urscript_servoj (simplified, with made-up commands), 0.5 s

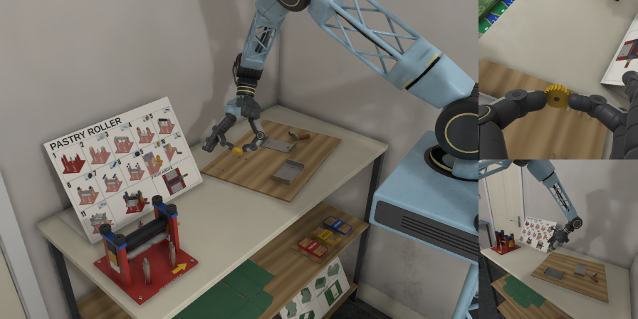R joints -6 55 -26 92 -128 -75 109, 705 -4 962, -23 55 -80, 92 39 1, 27, tips 0 -27 158, 30 97 176, 0 23 160, -30 100 175. Torso joints 614. Camera -66 1014 1707, 51 -68 -52, -80 -60 -1
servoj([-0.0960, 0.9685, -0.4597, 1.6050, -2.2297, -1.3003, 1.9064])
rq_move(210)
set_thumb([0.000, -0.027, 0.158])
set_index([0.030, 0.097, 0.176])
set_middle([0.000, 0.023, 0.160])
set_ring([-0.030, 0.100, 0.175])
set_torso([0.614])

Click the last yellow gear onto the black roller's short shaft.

servoj([-0.0759, 0.9269, -0.2770, 1.8297, -1.9174, -1.3226, 1.9196])
rq_move(234)
set_thumb([0.000, -0.010, 0.148])
set_middle([0.000, -0.004, 0.145])
